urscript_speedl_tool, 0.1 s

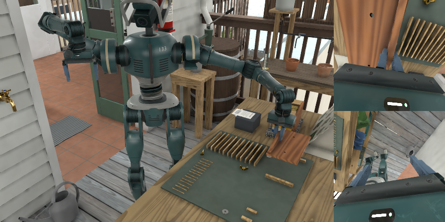R -376 476 1203, 0 100 0, -100 0 -7, 110. L 496 778 1164, 0 100 0, -82 0 58, 14. Base. Camera 920, -1 47 88, 100 3 0

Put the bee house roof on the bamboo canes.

speedl(in_tool([0.000, 0.000, 0.000, 0.00, 0.00, 0.00]), a=5) # right
rq_move(0) # right
speedl(in_tool([-0.174, 0.061, -0.139, 0.02, 0.00, -0.06]), a=5) # left
rq_move(255) # left
set_base([0.000, 0.000, 0.00])
